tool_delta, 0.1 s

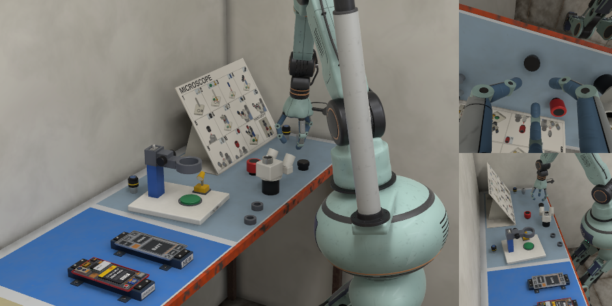R 196 826 2192, -6 100 6, -72 0 -69, 52, tips 0 -34 147, 29 17 146, -30 17 147. Base. Camera 1683, 0 37 93, 100 1 0

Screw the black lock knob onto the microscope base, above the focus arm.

R511477527501506490501t500500500i500500500m500500500 B500500500
